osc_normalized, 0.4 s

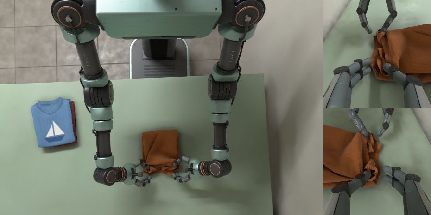R 625 -64 41, 11 64 -76, 98 3 17, 28, tips 0 -23 146, 12 22 147, -12 22 147. L 612 69 43, 15 -69 -71, -98 -4 -17, 27, tips 0 23 146, 12 -21 147, -12 -22 147. Base. Camera 402 -1 1215, -6 1 -100, 2 100 1

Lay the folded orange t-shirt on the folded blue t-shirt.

[0.047, -0.007, 0.053, -0.013, 0.002, 0.001, 0.39, 0.000, -0.026, 0.000, 0.000, 0.024, 0.000, 0.000, 0.024, 0.000, 0.058, 0.007, 0.053, 0.013, 0.002, 0.000, 0.40, 0.000, 0.025, 0.000, 0.000, -0.024, 0.000, 0.000, -0.024, 0.000, 0.000, 0.000, 0.000]
